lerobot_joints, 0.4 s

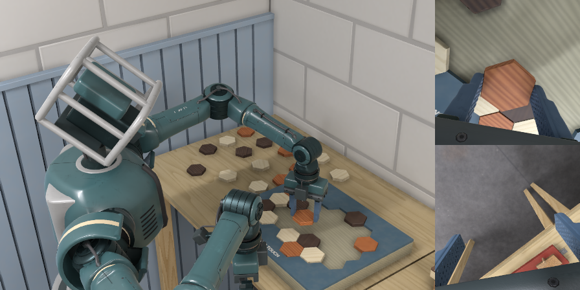R joints 116 66 -91 127 -68 102 -117, 331 -252 264, 0 0 -100, 0 100 0, 110. L joints 98 36 -109 83 98 -78 -75, 533 208 99, 0 1 -100, 87 -50 -1, 57. Torso joints 427. Base. Camera 274 -1179 1153, 2 86 -51, 100 -4 -4
{"right_j1.pos": 115.7, "right_j2.pos": 65.8, "right_j3.pos": -90.9, "right_j4.pos": 126.6, "right_j5.pos": -67.8, "right_j6.pos": 101.6, "right_j7.pos": -117.1, "right_grip.pos": 100, "left_j1.pos": 98.0, "left_j2.pos": 36.1, "left_j3.pos": -108.8, "left_j4.pos": 82.6, "left_j5.pos": 97.9, "left_j6.pos": -77.5, "left_j7.pos": -75.3, "left_grip.pos": 52, "t1.pos": 426.7, "forward.pos": 0.0, "left.pos": 0.0, "turn_left.pos": 0.0}

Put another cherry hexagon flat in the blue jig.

{"right_j1.pos": 115.7, "right_j2.pos": 65.8, "right_j3.pos": -90.9, "right_j4.pos": 126.5, "right_j5.pos": -67.8, "right_j6.pos": 101.6, "right_j7.pos": -117.1, "right_grip.pos": 100, "left_j1.pos": 97.1, "left_j2.pos": 36.0, "left_j3.pos": -108.9, "left_j4.pos": 82.4, "left_j5.pos": 97.2, "left_j6.pos": -76.6, "left_j7.pos": -75.2, "left_grip.pos": 43, "t1.pos": 426.6, "forward.pos": -0.1, "left.pos": 0.0, "turn_left.pos": 0.0}
